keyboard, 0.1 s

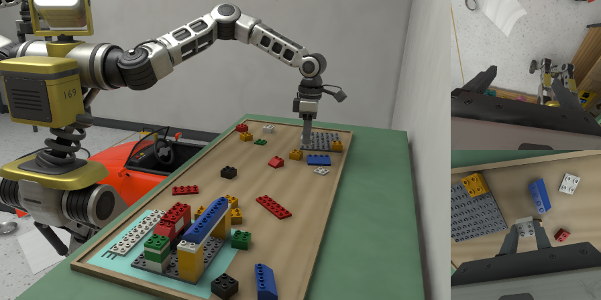R 238 382 1059, 0 100 0, -26 0 -97, 30. L -699 199 1466, 0 100 0, 94 0 -35, 110. Base. Camera 1272, 0 37 93, 100 0 0

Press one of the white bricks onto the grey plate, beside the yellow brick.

R> d11 f4 w15 q1 x30
